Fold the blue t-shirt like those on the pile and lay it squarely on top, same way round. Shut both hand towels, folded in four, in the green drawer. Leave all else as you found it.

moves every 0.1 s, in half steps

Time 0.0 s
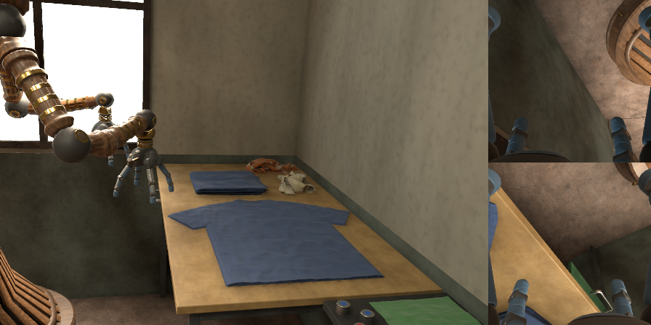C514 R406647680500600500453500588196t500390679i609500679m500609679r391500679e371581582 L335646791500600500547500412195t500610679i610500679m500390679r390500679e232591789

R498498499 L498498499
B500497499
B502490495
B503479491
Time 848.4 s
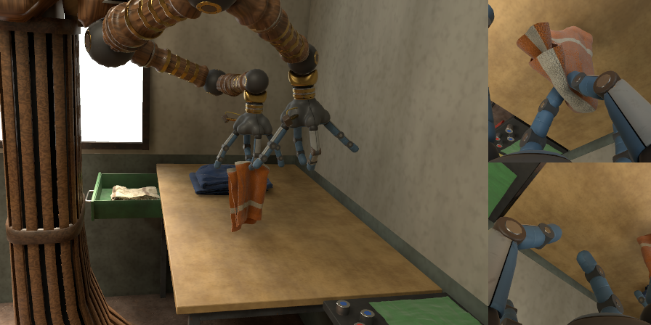C514 R543575558515599505473499596035t500473679i644500660m500527679r355500659e476471473 L507598632500600500469500595007t500508679i616500677m500482679r385500677e466541727

R483486493497486500500 L517460514500490500500
R483486493497486500500 L519466515500488500500
R483486493497486500500 L521470515500486500500
R483486493497486500500 L524470514500484500500
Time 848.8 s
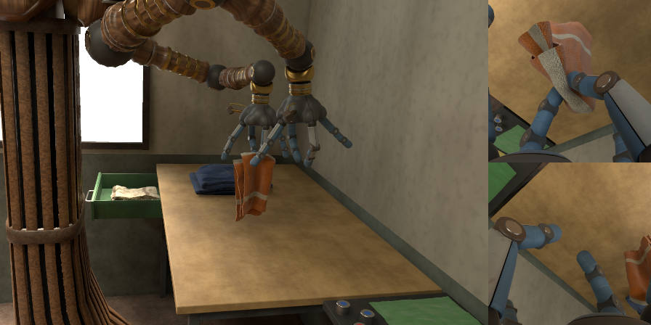C514 R540572556514599505463501593035t500473679i644500660m500527679r355500659e473470471 L512591634500600500460500592007t500508679i616500677m501482679r385500677e468536728

R484486491497486500500 L529470515500484500500e508480499
R484488491498488499500 L532474517501482498500e510462502
R486488492498488499500 L535476517500482497500e511450505
R486488495497488500500e495516489 L536476518498482499500e509460501
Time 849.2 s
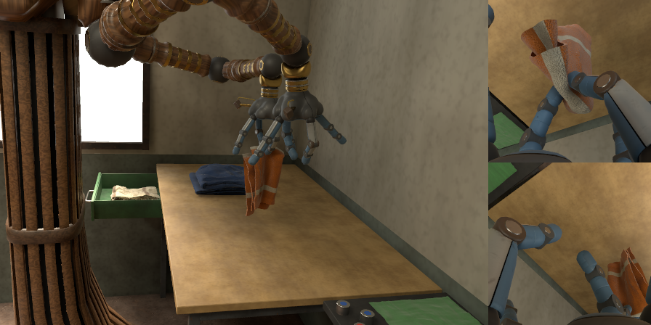C514 R537570554514599504454503589035t500473679i644500660m500527679r355500659e469468470 L519586638500600500448500585007t500508679i616500677m502482679r385500677e469528729

R486488495497488500500e498530486 L536478518500482500500e508478496
R487490494497490500500e495526487 L536482518500484500500e506490492
R486490495498490499500 L536486518500484500500e506488495
R486490495498490499500 L536488518500482497500e507494490
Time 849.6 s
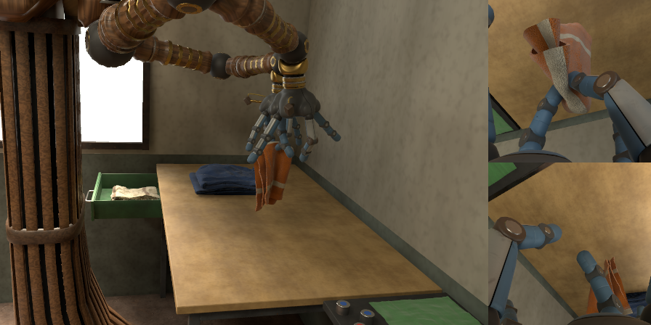C514 R535568552514599504447504584035t500473679i644500660m500527679r355500659e467472466 L528582641499600500437500578006t500508679i616500677m503482679r385500677e471524728

R488490496499492502500 L535490517500482497500e507494490
R490492498499492502500 L530496516500484500500
R493494500 L530498516500484500500
R496496499 L530498513500484497500
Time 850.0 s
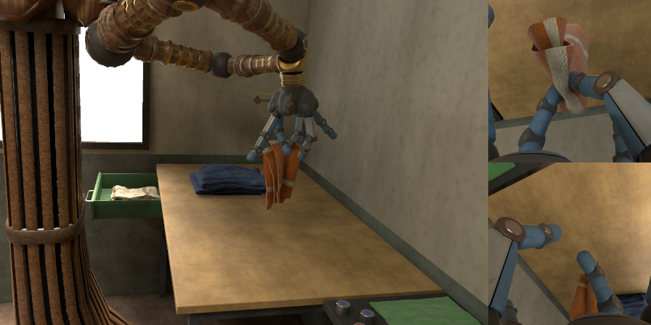C514 R533567552513599504443504582035t500473679i644500660m500527679r355500659e465471466 L536582645500600500428500569006t500508679i616500677m504482679r385500677e472523727

L529500515500484497500
L527498514501486498500
L527498514500486500500
L527496514500486500500
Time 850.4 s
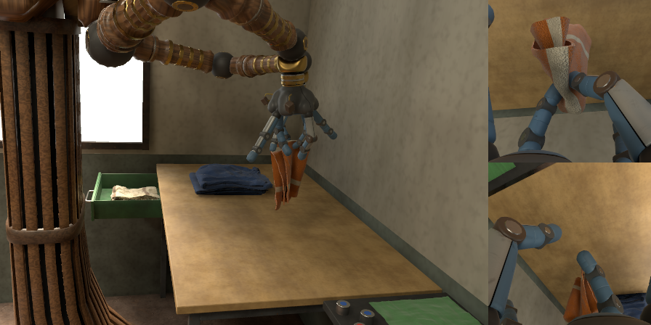C514 R533567551513599504443504582035t500473679i644500660m500527679r355500659e465471466 L543582647499600500420500560006t500508679i616500677m505482679r385500677e473523725

L525498513501486498500
L525498513500486497500
L524498512498486499500e508490489
L522498513500488500500e510488485
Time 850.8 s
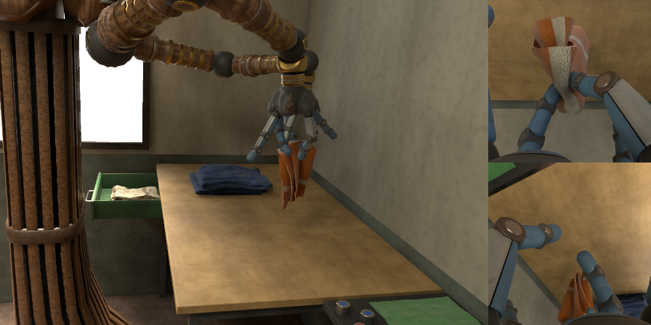C514 R533567551513599504443504582035t500473679i644500660m500527679r355500659e465471466 L549582650500600500414500552006t500508679i616500677m506482679r385500677e474522723

L522498513501488498500
L522498510500488497500
L520496509500490497500
L518498510500490500500
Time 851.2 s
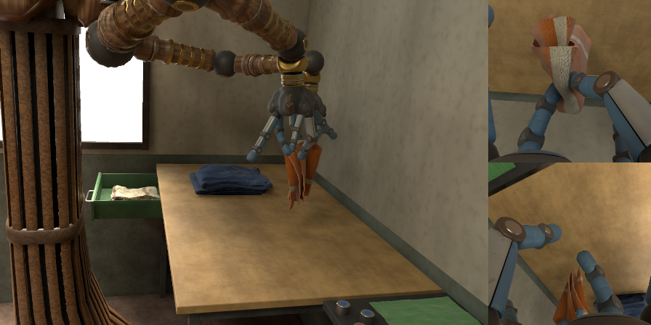C514 R533567551513599504443504582035t500473679i644500660m500527679r355500659e465471466 L554582652500600500410500544006t500508679i616500677m506482679r385500677e475521721

L518498510500490500500
L516498509501492498500
L508496506500494497500
hold
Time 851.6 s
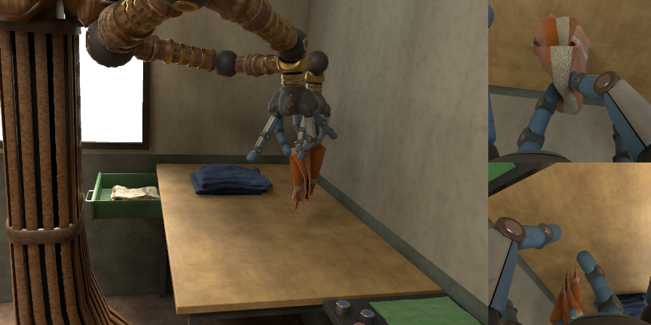C514 R533567551513599504443504582035t500473679i644500660m500527679r355500659e465471466 L557582653500600500408500539006t500508679i616500677m506482679r385500677e476521719

hold
L496498502
hold
hold
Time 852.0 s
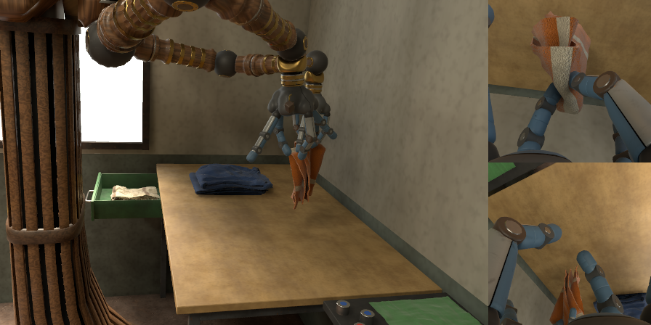C514 R533567551513599504443504582035t500473679i644500660m500527679r355500659e465471466 L557582653501600500408501539006t500508679i616500677m506482679r385500677e476521719

hold
hold
hold
R497498505 L495498504
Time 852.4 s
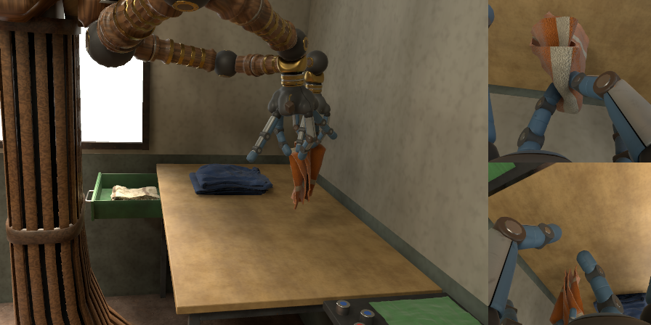C514 R533567551513599504443504582035t500473679i644500660m500527679r355500659e465471466 L557582653501600500408501540006t500508679i616500677m506482679r385500677e476521719

hold
hold
hold
hold
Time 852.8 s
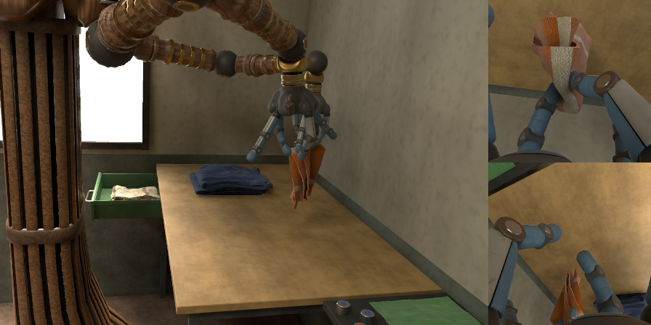C514 R533567552513599504443504582035t500473679i644500660m500527679r355500659e465471466 L557582653501600500408501540006t500508679i616500677m506482679r385500677e476521720

R496496502
hold
hold
hold
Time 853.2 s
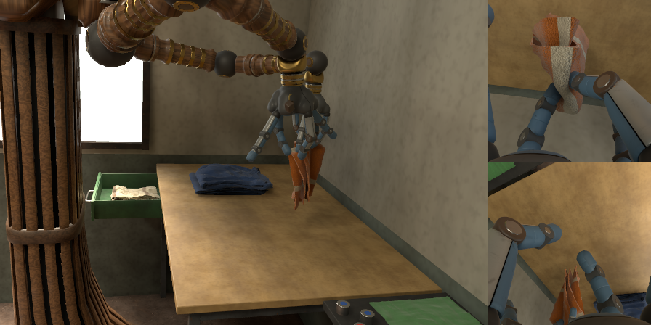C514 R533567552513599504443504582035t500473679i644500660m500527679r355500659e465471466 L557582653501600500408501540006t500508679i616500677m506482679r385500677e476521720

hold
hold
hold
hold
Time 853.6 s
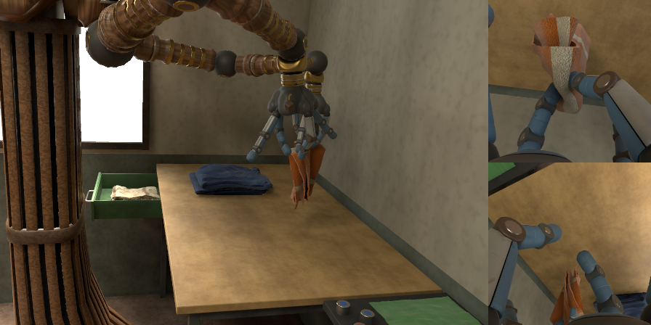C514 R533567552513599504443504582035t500473679i644500660m500527679r355500659e465471466 L557582653501600500408501540006t500508679i616500677m506482679r385500677e476521720

hold
hold
hold
hold
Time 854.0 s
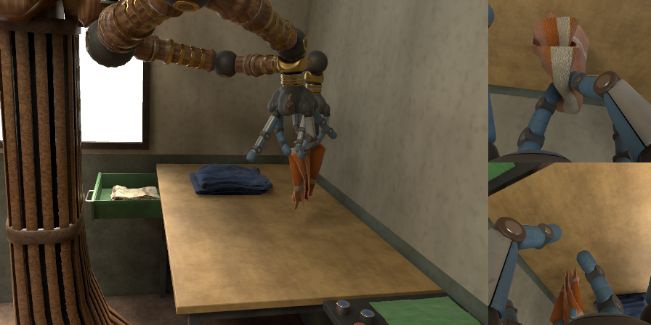C514 R533567552513599504443504582035t500473679i644500660m500527679r355500659e465471466 L557582653501600500408501540006t500508679i616500677m506482679r385500677e476521720

hold
hold
hold
hold
hold
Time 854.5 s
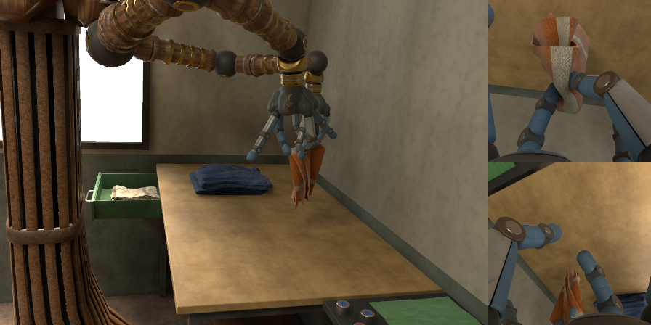C514 R533567552513599504443504582035t500473679i644500660m500527679r355500659e465471466 L557582653501600500408501540006t500508679i616500677m506482679r385500677e476521720

hold
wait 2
B499501501
B494504505
R496498502 L496496502500500500500 B486509511
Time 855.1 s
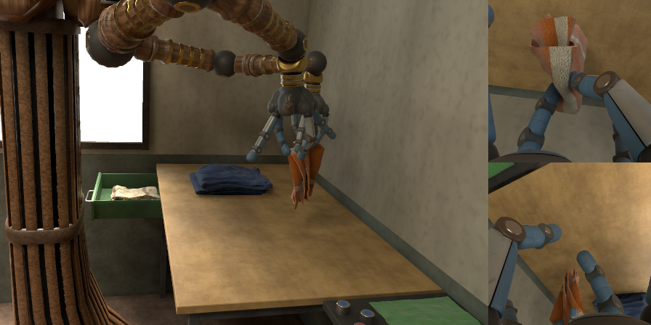C514 R533567554513599504442504581035t500473679i644500660m500527679r355500659e465471467 L556582655500600500408500539006t500508679i616500677m506482679r385500677e474521721

B479514518
B472518524
B465522529
B458526534
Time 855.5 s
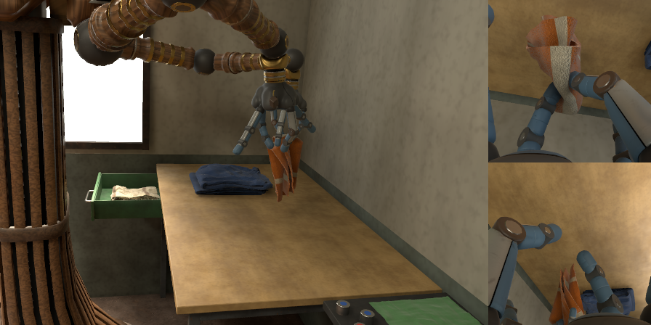C514 R523567569513599505437504577035t500473679i644500660m500527679r355500659e461471477 L539582672500600500405500533005t500508679i616500677m507482679r385500677e452521732

B453529539
B449531543
B446533545
B444534547
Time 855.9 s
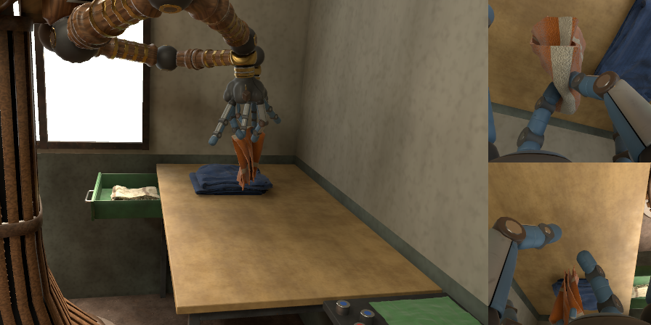C514 R498567598512599507426504568035t500473679i644500660m500527679r355500659e452471497 L500582702500600500402500518005t500508679i616500677m508483678r385500677e411521748

B442535549
B441536550
B441536549
B443535548
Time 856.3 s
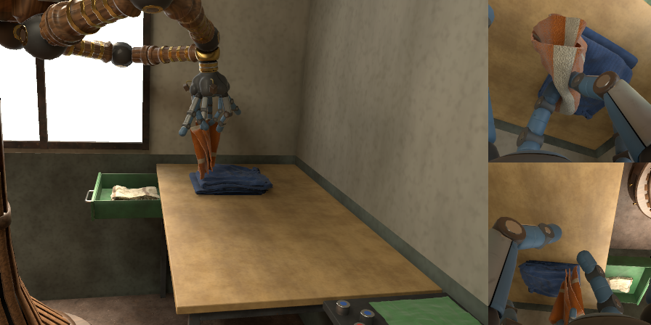C514 R473567622511599508418504557035t500473679i644500660m500527679r355500659e439471518 L460582725500600500400500505005t500507679i616500677m508483678r385500677e361521759

B445533546
B448531543
B453529540
B459526536
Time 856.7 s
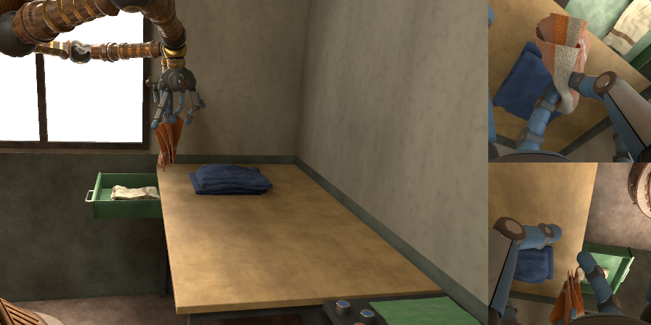C514 R441567644510599510411504545035t500473679i644500660m500527679r355500659e425472534 L413582744501600500400501491004t500507679i616500677m509483678r385500677e316521763

B464522530
B471518525
B478514519
B485510513
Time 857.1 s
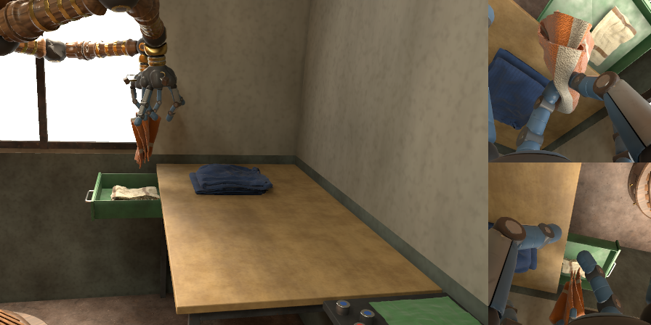C514 R425567653509599510408505538035t500473679i644500660m500527679r355500659e416472543 L391582751501600500401501484004t500507678i616500677m510483678r385500677e289521763

B492505506
hold
hold
hold
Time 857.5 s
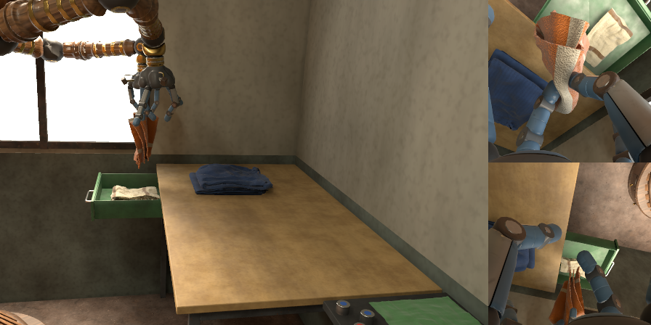C514 R425567653509599510407504538035t500473679i644500660m500527679r355500659e414472544 L389582751500600500401500483004t500507678i616500677m510483678r385500677e285521762

hold
L490494500500500500500
hold
L496498499
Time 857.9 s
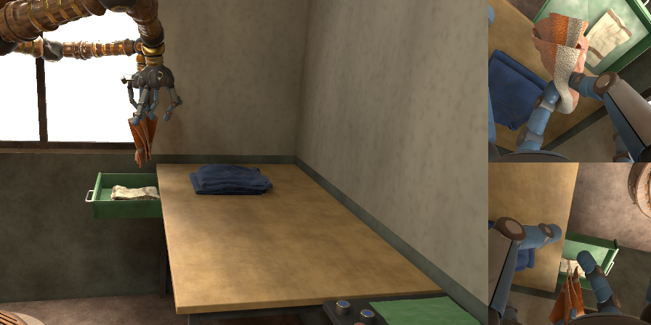C514 R424567653509599510407504538035t500473679i644500660m500527679r355500659e414471544 L388582751500600500401500483004t500507678i616500677m510483678r385500677e285521763

hold
hold
hold
hold
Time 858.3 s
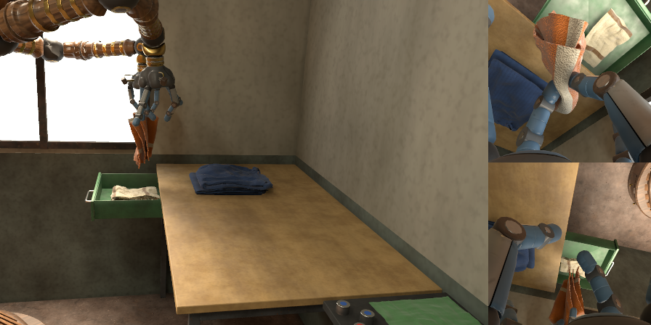C514 R424567653509599510407504538035t500473679i644500660m500527679r355500659e414471544 L389582751500600500401500483004t500507679i616500677m510483678r385500677e285521762

hold
hold
hold
hold
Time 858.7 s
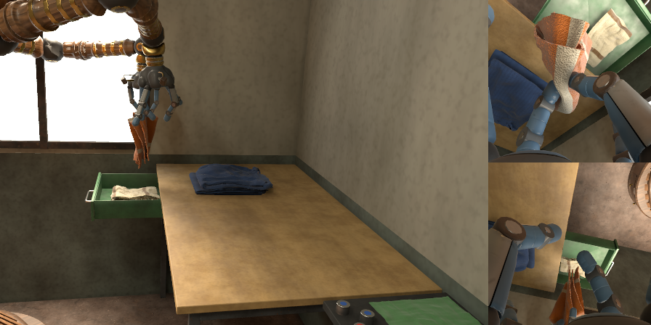C514 R424567653509599510407504538035t500473679i644500660m500527679r355500659e414471544 L389582751500600500401500483004t500507678i616500677m510483678r385500677e285521763

hold
hold
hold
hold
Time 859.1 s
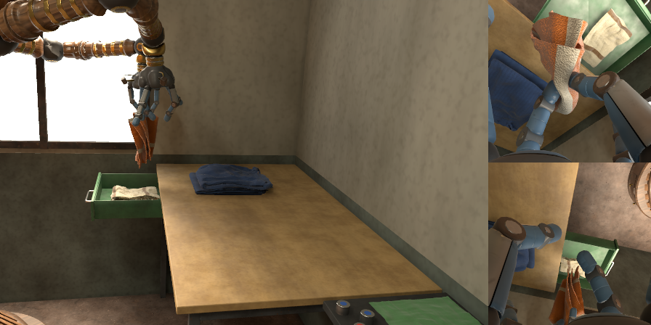C514 R424567653509599510407504538035t500473679i644500660m500527679r355500659e414471544 L389582751500600500401500483004t500507678i616500677m510483678r385500677e285521762

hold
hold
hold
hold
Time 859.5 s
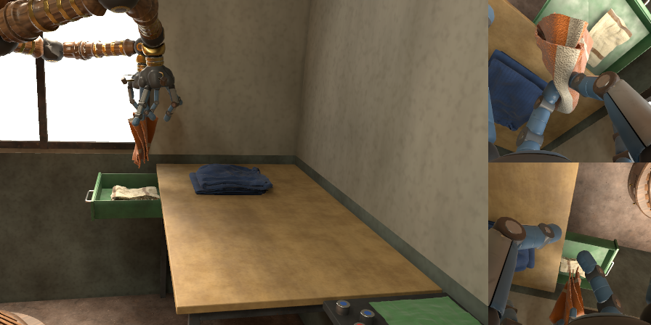C514 R424567653509599510407504538035t500473679i644500660m500527679r355500659e414471544 L389582751500600500401500483004t500507678i616500677m510483678r385500677e285521763

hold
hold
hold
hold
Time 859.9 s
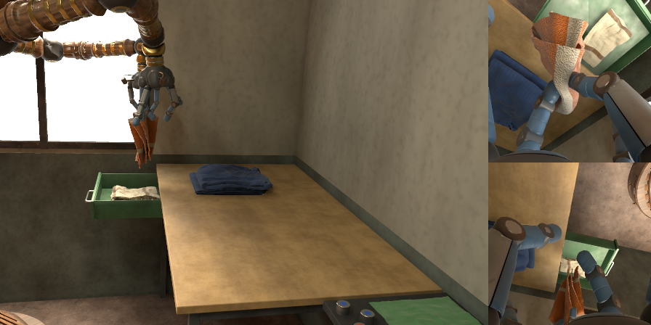C514 R424567653509599510407504538035t500473679i644500660m500527679r355500659e414471544 L389582751500600500401500483004t500507678i616500677m510483678r385500677e285521763

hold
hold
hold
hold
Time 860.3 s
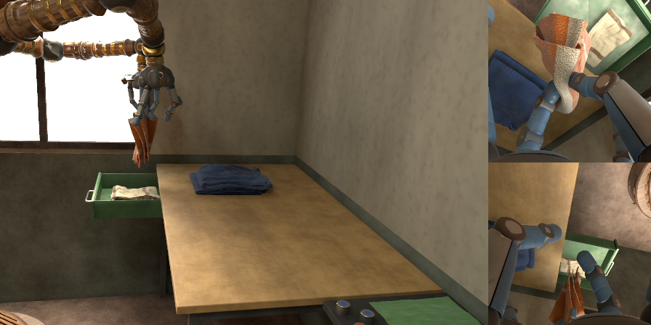C514 R424567653509599510407504538035t500473679i644500660m500527679r355500659e414471544 L389582751500600500401500483004t500507678i616500677m510483678r385500677e285521763

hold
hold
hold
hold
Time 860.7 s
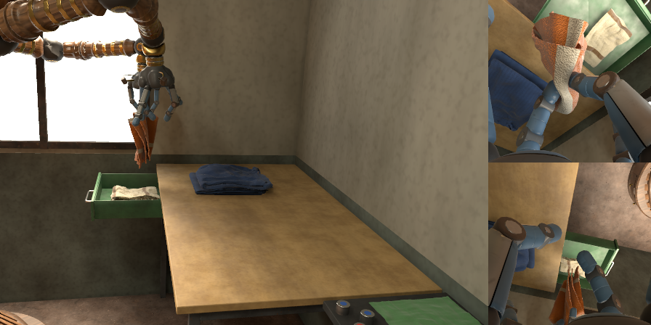C514 R424567653509599510407504538035t500473679i644500660m500527679r355500659e414471544 L389582751500600500401500483004t500507678i616500677m510483678r385500677e285521763

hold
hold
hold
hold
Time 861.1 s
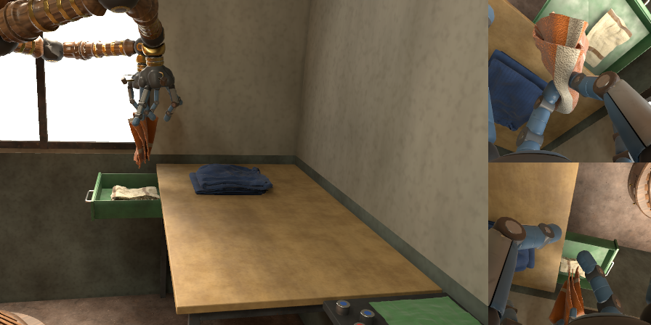C514 R424567653509599510407504538035t500473679i644500660m500527679r355500659e414471544 L389582751500600500401500483004t500507678i616500677m510483678r385500677e285521763

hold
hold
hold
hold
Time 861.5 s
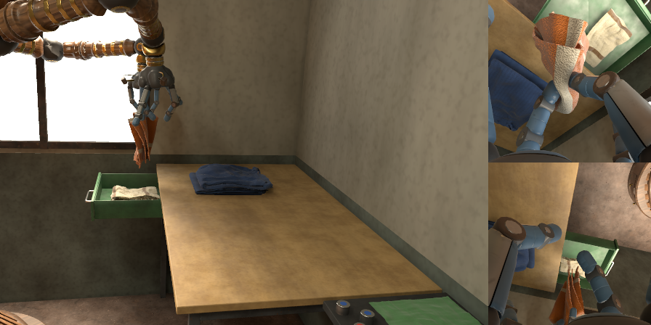C514 R424567653509599510407504538035t500473679i644500660m500527679r355500659e414471544 L389582751500600500401500483004t500507678i616500677m510483678r385500677e285521763

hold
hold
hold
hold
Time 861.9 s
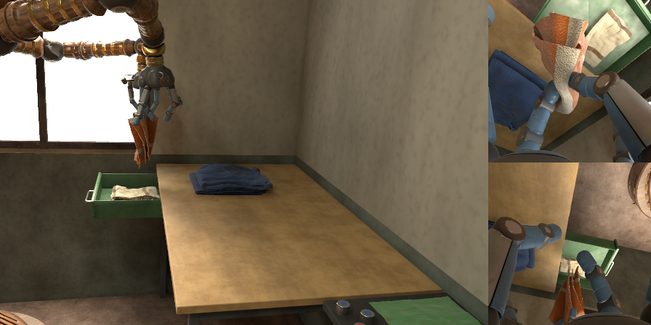C514 R424567653509599510407504538035t500473679i644500660m500527679r355500659e414471544 L389582751500600500401500483004t500507678i616500677m510483678r385500677e285521763

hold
L496498499
L494506501
L496514502500498497500
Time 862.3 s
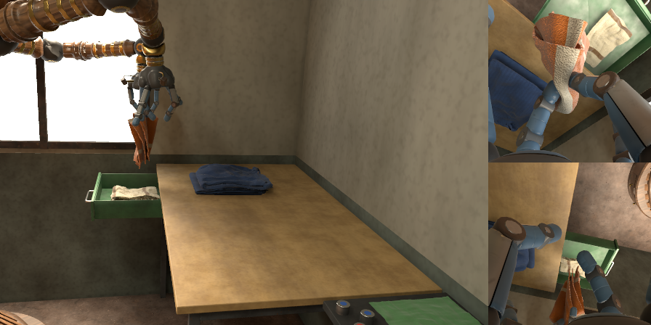C514 R424567653509599510407504538035t500473679i644500660m500527679r355500659e414471544 L389583751500600500401500483004t500507678i616500677m510483678r385500677e285521763

L496520502501498496500
L493522503501498496500
L495524504501498496500
L496526502501498496500
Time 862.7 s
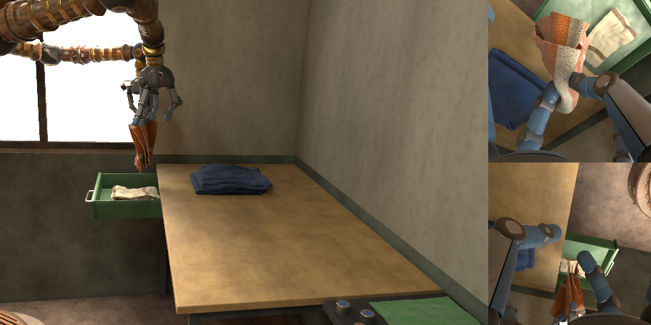C514 R424567653509599510407504538035t500473679i644500660m500527679r355500659e414471544 L389588752503600501402503482004t500507678i616500677m510483678r385500677e282525763

L496530502501498496500
L496532502502498494500
L495534504502498494500e493518500
L495534504502498494500e493518500
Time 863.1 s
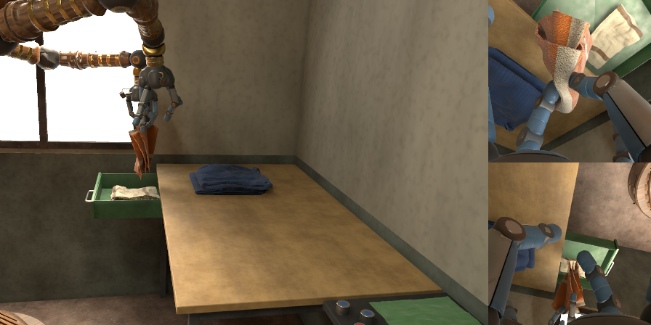C514 R424567653509599510407504538035t500473679i644500660m500527679r355500659e414471544 L389596753507600502402507480004t500507678i616500677m510483678r385500677e280530763

L498536503500498493500e491522499
L497538500500498493500
L498538503502496494500
L498538503502496494500
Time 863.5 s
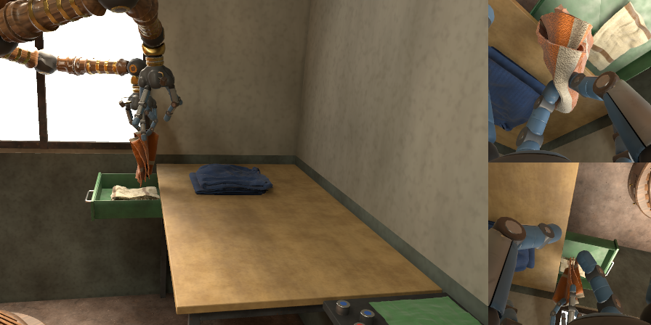C514 R424567653509599510407504538035t500473679i644500660m500527679r355500659e414471544 L389605754511599503403511478004t500507678i616500677m510483678r385500677e277535763

L496538502501498491500
L497538500501498491500
L497540500501500491500
L499538502501500491500e491522496
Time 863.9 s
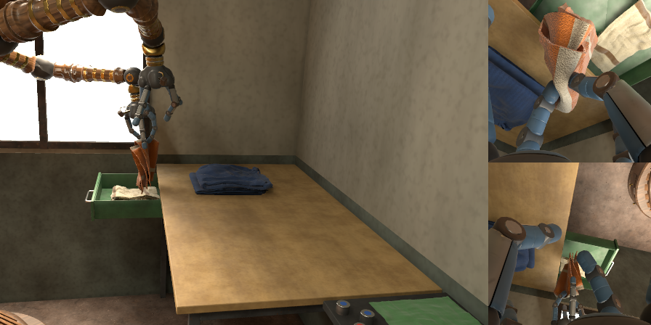C514 R424567653509599510407504538035t500473679i644500660m500527679r355500659e414471544 L389614754517598504404517478004t500507678i616500677m510483678r385500677e274541763

L499536502502500490500
L500534500502500490500
L498534499501500491500
L498532499501500491500
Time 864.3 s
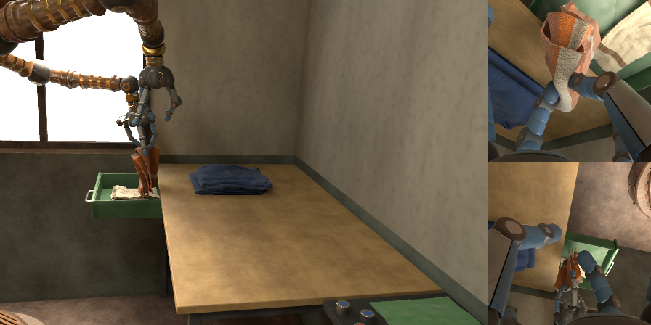C514 R424567653509599510407504538035t500473679i644500660m500527679r355500659e414471544 L390622754523597505405524478004t500506678i616500677m510483678r385500677e270547762

L499530502503500492500
L497530500502500494500
L498526499500500493500
L498522499500500493500e495512497
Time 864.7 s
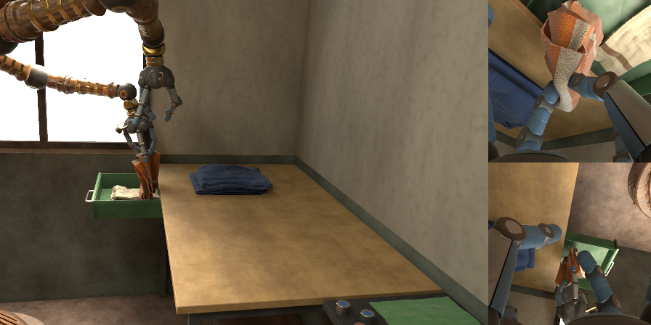C514 R424567653509599510407504538035t500473679i644500660m500527679r355500659e414471544 L391629754528596506407528479004t500506678i616500677m510483678r385500677e267552761

L498518499502500494500
L500514500
L498510499
L497502500500500497500
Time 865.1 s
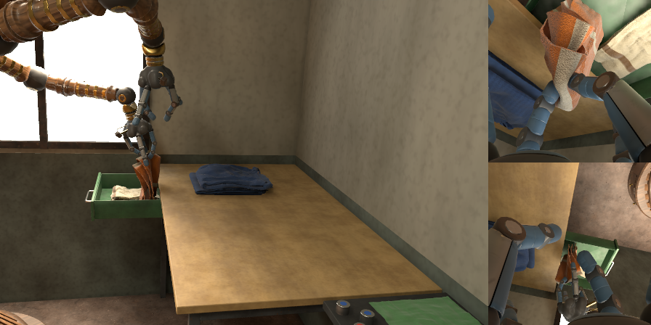C514 R424567653509599510407504538035t500473679i644500660m500527679r355500659e414471544 L391632755530595507407530479004t500506678i616500677m510483679r385500677e267553761

hold
hold
hold
hold
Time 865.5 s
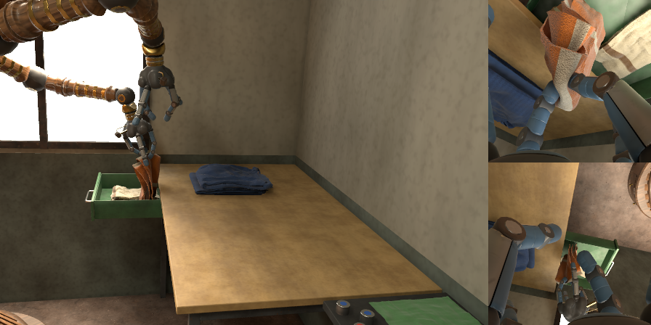C514 R424567653509599510407504538035t500473679i644500660m500527679r355500659e414471544 L391632755530595507407531479004t500506678i616500677m510483679r385500677e266554761

hold
hold
hold
hold
